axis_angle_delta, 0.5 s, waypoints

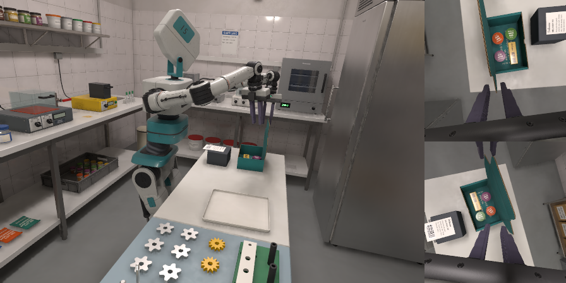R 545 -124 265, 18 17 -97, 89 -45 8, 26. L 601 100 213, 1 -9 -100, -100 -1 -1, 27. Base. Camera 534 -1377 566, -15 93 -33, 98 19 7

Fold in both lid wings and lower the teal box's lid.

right position: 5.8 -3.1 -2.6; rotation: -0.26 0.21 0.94 25.3
left position: 0.0 0.0 0.0
